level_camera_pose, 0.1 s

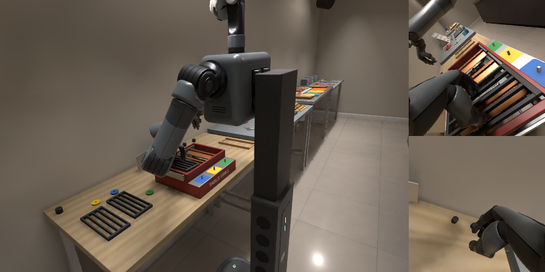R -85 490 1586, 0 100 0, -48 0 88, 17, tips 17 30 123, 25 64 125, 6 63 124, -13 40 66. L -174 526 1105, -6 100 -3, -59 -6 -81, 49, tips 16 -14 124, 26 -79 125, 6 -79 124, -14 -42 56. Base. Camera 656, -2 33 94, 100 6 0
R479622647500600500452500588017t500500500i500500500m500500500r500500500 L456632526494600497441494419049t500500500i500500500m500500500r500500500 B500500500

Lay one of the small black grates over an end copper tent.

R479622646500600500452500588016i500501500 L456632526498600503441501419034t504462490i499518497m500518495
